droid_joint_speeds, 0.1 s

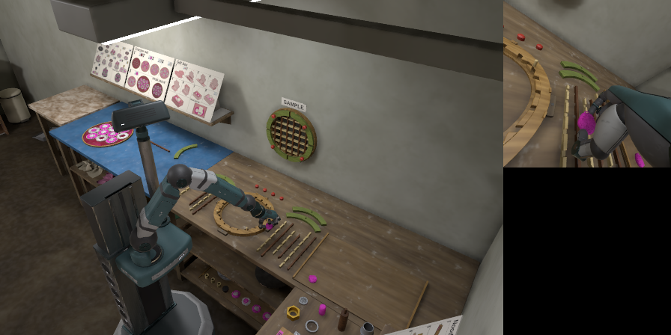R joints -58 27 107 8 0, 355 503 91, 1 0 -100, 52 85 0, 21, tips 17 22 106, 17 71 108, 7 45 63. Torso joints 514. Base. Camera 1106 -540 1393, -51 62 -59, 78 63 -1

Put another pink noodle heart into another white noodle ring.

[-0.32, -0.22, 0.27, -0.02, 0.02, 0.94, 0.000, 0.000, 0.000, 0.000, 0.000, 0.000, 0.000, 0.000, 0.000, 0.000, 0.000, 0.000, 0.00]
